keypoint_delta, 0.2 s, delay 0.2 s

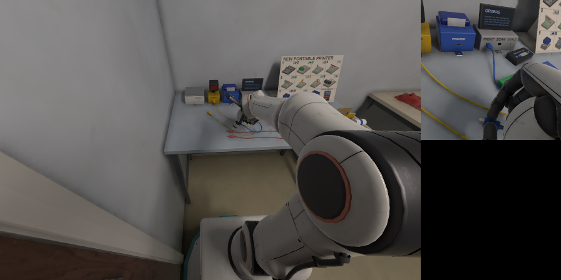R 154 519 608, -28 94 20, 60 0 80, 0, tips 24 52 154, 27 78 157, 9 64 89, -14 61 79, -31 60 72. Base. Camera 562, 0 73 68, 100 0 0

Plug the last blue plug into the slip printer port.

R478501530514500522522499514t505520489i503479487m500500500r500500500l501500501 B500500500
